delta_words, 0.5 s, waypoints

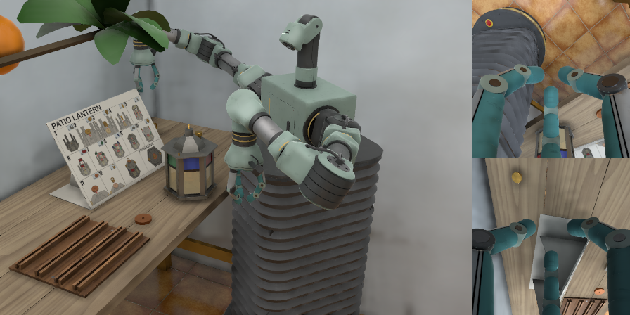R -349 608 1921, 1 100 -1, 65 -2 -76, 40, tips 0 -28 147, 24 14 147, -24 14 147. L 25 645 1135, 0 100 0, -63 0 -77, 19, tips 0 18 146, 15 -9 146, -14 -9 147. Base. Camera 854, 1 43 90, 100 -1 0

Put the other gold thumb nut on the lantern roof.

R left 65 down 145 away 57 cw 6 tipleft 1 open 1t500500500i500501500m500500500 L right 0 tipaway 0 open 1t500500500i500500500m500500500 B500500500
